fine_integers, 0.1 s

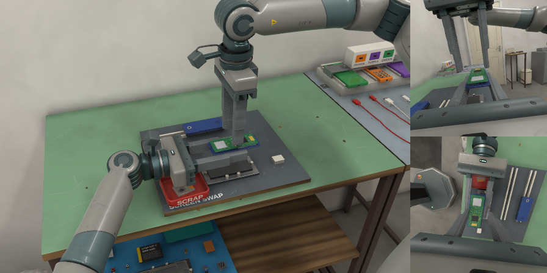R 580 -170 156, 0 0 -100, 93 -38 0, 56. L 569 -175 112, -37 -93 0, -93 37 0, 47. Base. Camera 61 319 671, 63 -50 -60, -63 -78 -1
58019,-16971,15647,-26059,-17502,-2,5558,56868,-17540,11174,9262,-13658,9228,4699,0,0,0

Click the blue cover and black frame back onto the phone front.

62542,-18613,16173,-26017,-17545,16,5558,56904,-17547,11148,9256,-13653,9228,3746,-9,-8,4
